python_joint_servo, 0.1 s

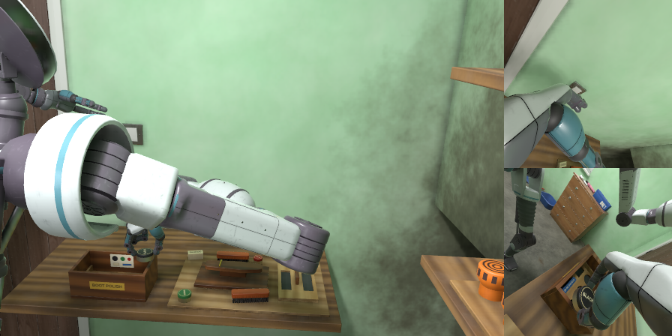R joints 61 56 -61 125 85 -60 -58, 495 -93 149, 24 10 -96, -34 94 1, 30, tips 21 22 153, 22 90 154, 9 55 79. L joints 59 39 -10 117 70 -72 97, 708 156 557, 15 -97 -20, -91 -21 34, 119, tips 21 13 152, 30 -130 154, 6 -130 154. Torso joints 517. Camera -679 -621 811, 94 15 -29, 17 -98 3
right.servo_j([1.070, 0.969, -1.058, 2.177, 1.487, -1.055, -1.017])
right.gripper.move(0.030)
right.move_thumb(0.021, 0.022, 0.153)
right.move_index(0.022, 0.090, 0.154)
right.move_middle(0.009, 0.055, 0.079)
left.servo_j([1.029, 0.689, -0.172, 2.045, 1.230, -1.260, 1.688])
left.gripper.move(0.119)
left.move_thumb(0.021, 0.013, 0.152)
left.move_index(0.030, -0.130, 0.154)
left.move_middle(0.006, -0.130, 0.154)
torso.move(0.517)

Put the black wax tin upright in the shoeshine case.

right.servo_j([1.112, 0.839, -1.089, 2.112, 1.529, -1.112, -1.102])
right.gripper.move(0.015)
right.move_thumb(0.022, 0.038, 0.151)
right.move_index(0.024, 0.076, 0.152)
left.servo_j([1.026, 0.689, -0.171, 2.044, 1.230, -1.258, 1.687])
